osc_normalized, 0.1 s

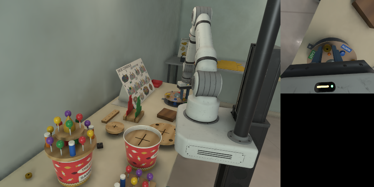R 123 -473 73, 0 0 -100, 90 43 0, 30. Base. Camera 196 877 642, 17 -91 -39, -98 -20 4

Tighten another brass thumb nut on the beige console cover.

[0.000, 0.000, 0.000, 0.000, 0.000, 0.336, 0.45, 0.000, 0.000, 0.000]
